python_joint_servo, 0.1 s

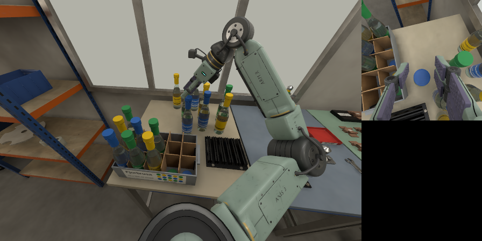R joints 55 91 -47 100 -66 99 -19, 694 30 262, 16 55 -82, 96 -28 0, 46. Torso joints 613. Base. Head 6 42. Camera 239 9 509, 74 8 -67, 11 -99 0
arm.servo_j([0.963, 1.583, -0.828, 1.742, -1.153, 1.728, -0.326])
arm.gripper.move(0.046)
torso.move(0.613)
base.move(0.000, 0.000, 0.000)
head.move(0.106, 0.735)

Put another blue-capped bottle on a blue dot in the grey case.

arm.servo_j([0.988, 1.528, -0.858, 1.801, -1.184, 1.698, -0.323])
head.move(0.104, 0.734)
